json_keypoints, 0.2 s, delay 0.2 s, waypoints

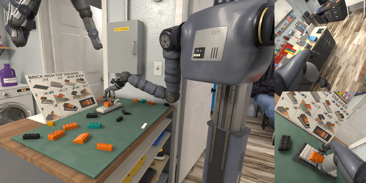R 246 -617 71, 9 -5 -99, 44 -90 9, 28, tips 15 25 125, 24 68 126, 6 69 125, -10 42 57, -22 41 52. L 606 53 398, 0 0 -100, -100 0 0, 96, tips 15 12 123, 21 -106 124, 4 -106 125, -13 -107 122, -28 -104 102. Base. Camera 651 352 371, -54 -82 -21, -84 54 2
{"right": {"points": [235.9, -610.7, 190.3, 235.9, -595.6, 68.8, 256.8, -638.7, 73.0], "thumb": [14.7, 25.2, 124.5], "index": [23.8, 67.9, 125.5], "middle": [6.0, 68.7, 124.7], "ring": [-10.1, 42.1, 57.1], "little": [-21.6, 41.5, 51.8]}, "left": {"points": [606.5, 53.4, 517.8, 548.4, 53.3, 397.8, 664.4, 53.4, 397.8], "thumb": [15.1, 12.0, 123.1], "index": [21.1, -105.7, 124.2], "middle": [4.0, -106.2, 125.3], "ring": [-12.5, -106.9, 121.5], "little": [-28.1, -104.4, 102.2]}, "base": [0.0, 0.0, 0.000]}

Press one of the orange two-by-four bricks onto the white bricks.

{"right": {"points": [237.8, -611.4, 177.7, 242.5, -603.1, 57.0, 256.7, -632.8, 60.0], "thumb": [15.8, 35.5, 122.3], "index": [22.8, 62.1, 124.6], "middle": [6.0, 64.8, 123.8], "ring": [-10.1, 42.4, 56.6], "little": [-21.1, 40.6, 51.9]}, "left": {"points": [606.5, 53.6, 517.8, 548.4, 53.6, 397.8, 664.4, 53.6, 397.8]}, "base": [-0.1, 0.0, 0.001]}
